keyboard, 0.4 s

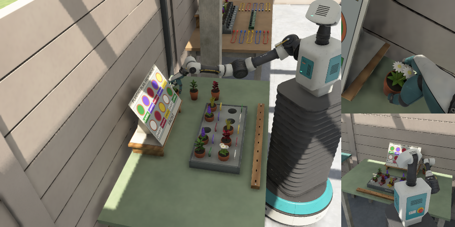R -80 1120 1688, -7 96 -27, -97 -1 24, 52, tips 15 11 124, 24 78 125, 6 77 125, -10 41 57, -22 41 51. Base. Camera 1161, -6 61 79, 100 9 0

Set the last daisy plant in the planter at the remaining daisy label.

> d40 r58 s55 q11 x15 thumb -1 0 0 ring -1 1 -1 little -1 2 0
